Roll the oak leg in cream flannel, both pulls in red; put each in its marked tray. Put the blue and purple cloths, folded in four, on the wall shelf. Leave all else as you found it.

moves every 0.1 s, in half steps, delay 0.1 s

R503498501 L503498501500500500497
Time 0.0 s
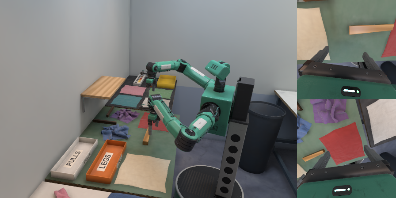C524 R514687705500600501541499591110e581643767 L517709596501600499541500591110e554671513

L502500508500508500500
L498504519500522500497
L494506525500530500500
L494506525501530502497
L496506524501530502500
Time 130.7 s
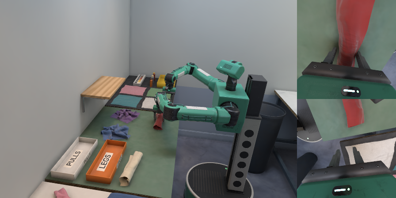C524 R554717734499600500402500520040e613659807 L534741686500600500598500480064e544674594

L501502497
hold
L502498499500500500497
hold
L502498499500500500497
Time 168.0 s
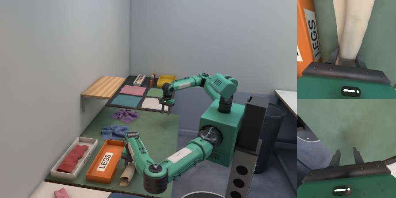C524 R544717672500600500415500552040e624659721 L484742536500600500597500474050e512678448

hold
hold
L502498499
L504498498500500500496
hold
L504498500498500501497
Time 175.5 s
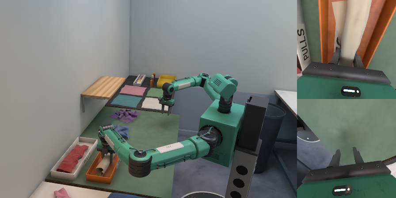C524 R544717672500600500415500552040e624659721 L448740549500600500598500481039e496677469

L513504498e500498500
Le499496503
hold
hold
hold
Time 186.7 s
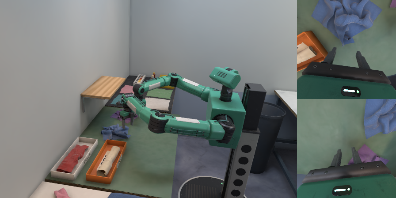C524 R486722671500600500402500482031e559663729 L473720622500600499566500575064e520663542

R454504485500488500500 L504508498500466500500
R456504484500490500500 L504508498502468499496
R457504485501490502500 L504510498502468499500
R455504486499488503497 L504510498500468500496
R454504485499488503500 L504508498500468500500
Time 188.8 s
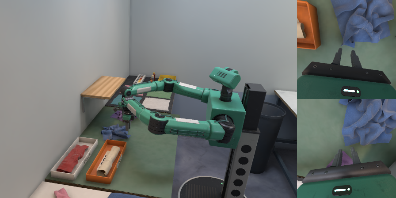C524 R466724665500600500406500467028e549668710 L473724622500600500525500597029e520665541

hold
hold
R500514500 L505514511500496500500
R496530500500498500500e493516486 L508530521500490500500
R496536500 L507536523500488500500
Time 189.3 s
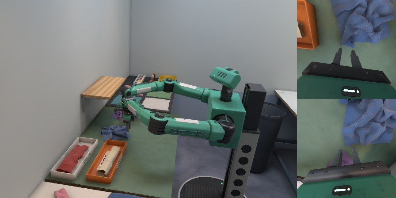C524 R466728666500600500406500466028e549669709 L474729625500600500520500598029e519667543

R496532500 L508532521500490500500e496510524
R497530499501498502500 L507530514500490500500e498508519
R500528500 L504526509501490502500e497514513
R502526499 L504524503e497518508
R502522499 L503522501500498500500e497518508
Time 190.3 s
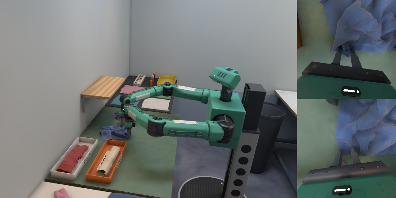C524 R465742666500600500406500465028e548677708 L475742627500600500513500599029e518673546

L502502499
R502500499
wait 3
R502500499500500500497 L502502499500500500496
R500500500500500500496 L501502497
R500500500500500500496
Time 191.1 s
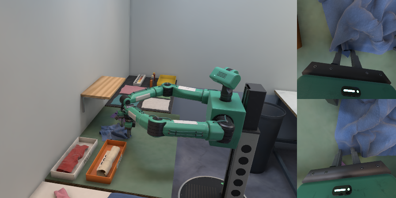C524 R465742665500600500406500465024e548677708 L475742627500600500513500599025e518673546

R500500500500500500496 L500502496500500500496
hold
R499498498500500500496 L502502495500500500496
L502502495
R499500498500500500496 L502502495500500500496
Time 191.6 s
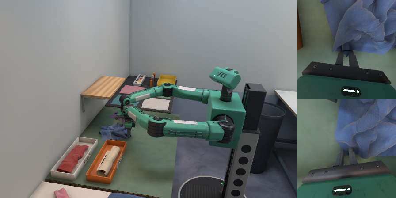C524 R464742665500600500406500465016e547677707 L475742626500600499513501599017e518673545

L502502495
R500498500500500500497 L500502496502500499497
L500502496
R501498497498500501497 L502502495500500500497
R501498497 L502502495
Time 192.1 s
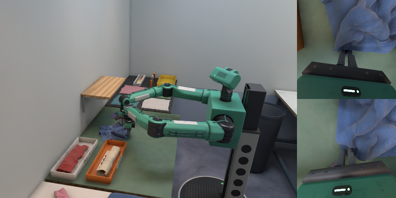C524 R464742665500600500406500465003e547678706 L475742626500600500513500599005e518673544

R500500500500500500497 L502502495500500500497
hold
hold
hold
R508488498 L504490494500510500500
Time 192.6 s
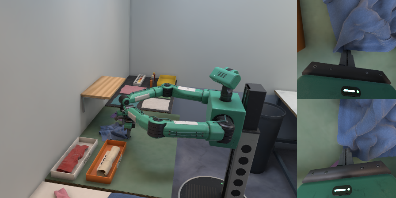C524 R463742665500600500406500465001e547678706 L475742625500600500513500599002e518673544

R516476497500500500505 L508478489500520500505
R519470497 L512472488500524500500
R519470497e504480507 L513472487498524501500
R519472497 L513474487500524500500
R520474495 L514474488500526500500
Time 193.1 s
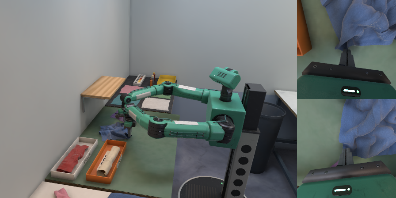C524 R467736664500600500406500465002e549673710 L477737622500600500532500595002e519670539

R520476495 L516476488500528500500
R520478495 L515476486500530500500e504490485
R522476494 L518478487500532500500e505484487
R522476494 L520478486500532500500e504492485
R522478494 L522478485498532501500e505496482
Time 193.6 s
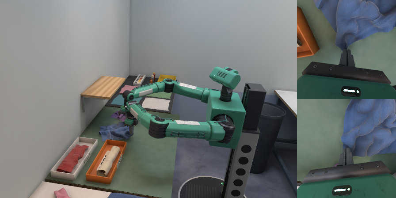C524 R472730663500600500406500465002e551669714 L481731618500600500557500582002e521667534

R521478492 L522480485500532500500e505494482
R521480492 L523480484500532500500
R521480492 L525478483500532500500
R522480491 L525480483498532501500
R523480493 L527480482498532501500
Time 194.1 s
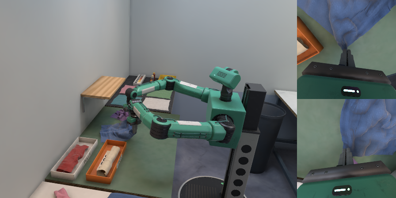C524 R477725660500600500406500465002e553666717 L487725614500600500580500561002e522664527

R525482492 L530482483500532500500
R522484491 L528484484500530500500
R514490493500498500500 L517490489499518498500
L505496497499506498500
hold
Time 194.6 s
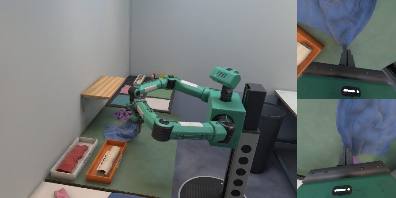C524 R482721658500600500407500465002e554664719 L492722610500600500592500540002e524664523

hold
R503498501
R503494501 L506494499501500502500
R505482502 L518482500
R511466504500498500500 L529468499
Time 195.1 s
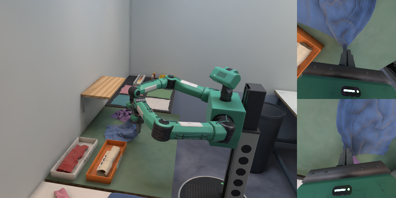C524 R482720659500600500406500465002e554663719 L494720610500600500592500540002e524663522

R515458504500496500500 L536458500500498500500e506478495
R515460504500496500500 L536458500e506474499
R513460505500496500500 L534460501
R515458504500496500500e508476503 L534458501
R518458505500496500500 L535456503500498500500
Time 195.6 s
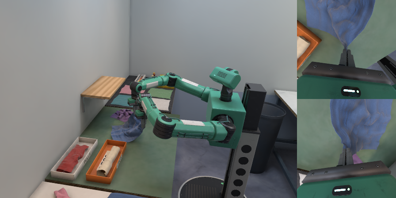C524 R485710660500600500408500462002e556658721 L502711610500600500591500541002e526657520

R518456505500496500500 L537456502
R518456505500496500500 L537456502
R518456505500496500500 L535456503499498498500
R518456505500496500500 L536456505
R519456506502496499500 L536454505500498500500
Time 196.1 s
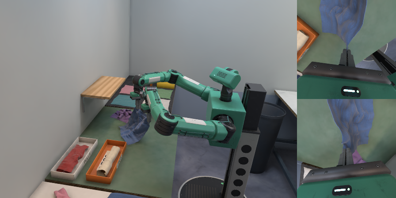C524 R490697661500600500409500458002e559652723 L512697611500600500590500543002e528651520

R521454505500494500500e510476502 L538454504500496500500e509472505
R522454505500494500500 L537454506500496500500e509470505
R522452505500494500500 L537454506500496500500e508472507
R522452505500494500500 L537452506500494500500
R523452506500494500500 L537450506500494500500
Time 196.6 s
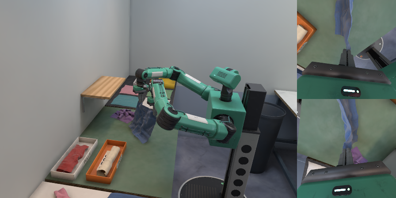C524 R495685662500600500412500453002e563646725 L522685612499600500588501547002e531642521

R525452506500494500500 L538450508500494500500
R525450506500494500500 L538450508500494500500
R527448505500494500500 L539450507499494498500
R528448506500494500500 L538450508501494497500
R528448506500492500500e516472501 L538450510502494499500
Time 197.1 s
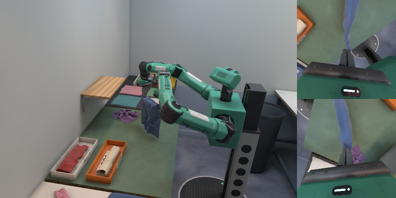C524 R501672664500600500414500449002e566641727 L531673615500600500586500552002e534635524

R529448504502492499500e523456497 L538448510500494500500e516464514
R529450504e523458497 L536450509500496500500
R519468502500498500500e513480500 L523470506500498500500
Re502498499 L507490501
hold
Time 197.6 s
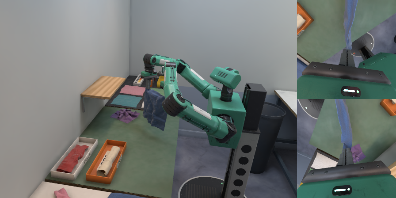C524 R507661665500600500417500445002e571633727 L538662617500600500584500555002e537628527

R500500500
hold
hold
hold
hold
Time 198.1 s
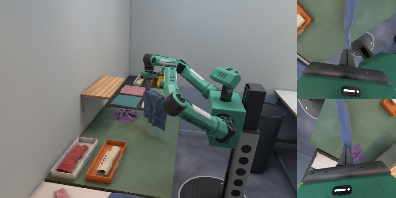C524 R507661665500600500417500445002e571633727 L538662617500600500584500555002e537628527

hold
hold
hold
hold
hold
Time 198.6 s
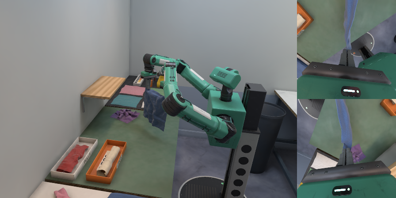C524 R506662665500600500417500445002e571633727 L538662617500600500584500555002e537628527

hold
hold
hold
hold
hold
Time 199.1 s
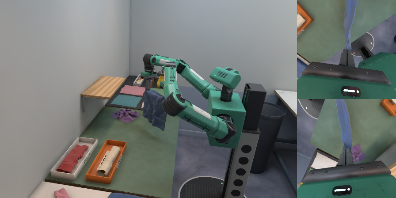C524 R506662665500600500417500445002e571633727 L538662617500600500584500555002e537628527

hold
hold
hold
R507514505 L513514498
R512532510 L521528498
R512536512 L520532499
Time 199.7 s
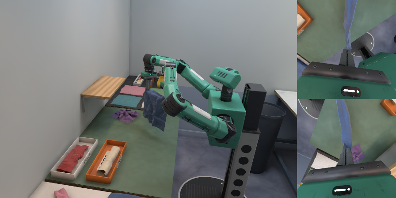C524 R508665666500600500416500445002e572635729 L540665616500600500584500555002e536629526

R509532509 L517532498
R507532505e502514513 L513530496500498500500
R506530504e503510510 L511528495
R504528504 L509526496
R502526504 L506526499
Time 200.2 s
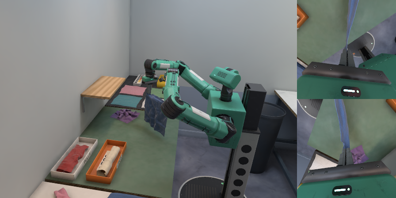C524 R509673668500600500417500445002e573638733 L543673616500600500583500556002e535632525

R498524501501500502500 L501524497
R495522498 L497522495
R491520495 L496520491
R489520492 L493520490
R487520491 L488520488
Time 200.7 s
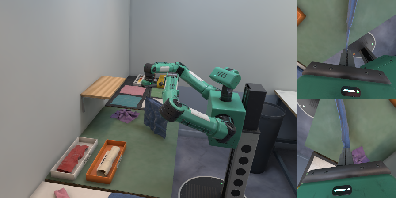C524 R508680667500600500417500445002e571642733 L542679615500600500583500556002e533636523

R485518492 L487518487
R483518493 L487518487e498512487
R482520491 L485520487e498512487
R480520487 L481520485
R478520486 L480520483
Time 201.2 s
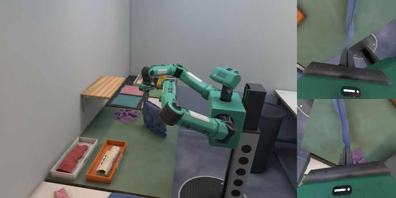C524 R503687663500600500417500445002e567644730 L537686612500600500583500555002e533639519

R476520487 L480520481
R476520487e482506478 L478520482
R477518485 L478520482
R477518485 L480518483
R476520487 L480520483
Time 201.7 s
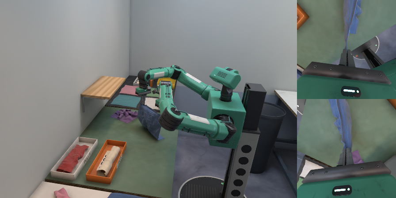C524 R496693659500600500417500445002e562646724 L530692607500600500583500555002e533644515

R476522487 L478522482
R476520487 L478520482
R478520486 L479520484
R478520486 L479520484
R476522487 L478520482
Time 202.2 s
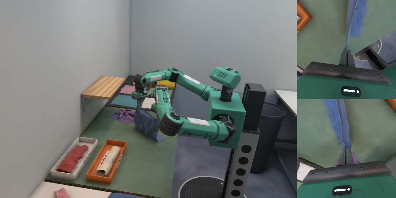C524 R490698655500600500417500445002e558650719 L524698603500600500583500555002e532649511

R476522487 L478520482
R476520487 L478522482
R476520487e483510470 L478522482e502510490
R476520487e486510471 L479520484
R478520486e482514469 L479518484
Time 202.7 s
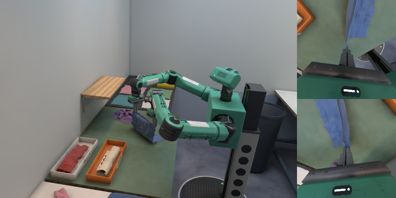C524 R484705651500600500417500445002e553653712 L518704599500600500583500555002e533653507

R476522487e486516471 L478520482
R476522487 L479520484
R477520489 L479520484
R479520488 L479520484
R478520486 L478522482
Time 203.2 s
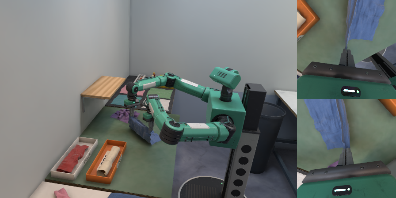C524 R477711646500600500417500444002e550657705 L511710595500600500583500555002e533657504

R476520487 L478522482
R476520487 L479520484
R477520489 L479520484
R477520489 L479520484
R476520487 L479520484
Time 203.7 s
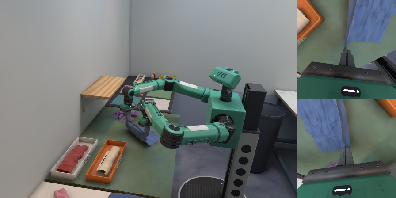C524 R471717642500600500417500444002e546662696 L505716590500600501583499555002e534661502

R478522486 L479520484498500501500
R479520488 L478520482
R479518490 L480518483
R487510495 L488510490
R496502502
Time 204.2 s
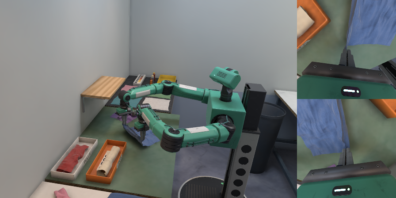C524 R465723638500600500417500444002e544667687 L499722586500600500583500555002e534664500

L503498501
hold
R500496504500500500500
R502496504 L503496501
R510486511 L511488508
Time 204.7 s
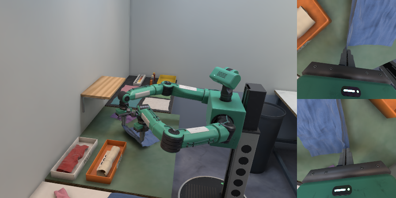C524 R464723638501600500417500444002e544667687 L499722586500600500583500555002e534664500

R516476519 L520478517500498500500
R519474524e506480526 L524474522e496484515
R519478524501498502500 L524476522e495482516
R518482522 L521482521
R520488522500498500500 L521488521500498500500
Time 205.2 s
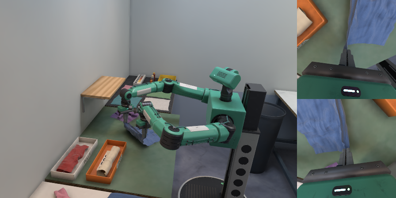C524 R468719642500600500417500444002e546662696 L503718591500600500583500556002e533661503

R520492522 L523494520
R520494522 L523496520499498498500
R517496521500498500500 L523496520
R517498521 L523496520500498500500
R519498520503498501500 L523498520
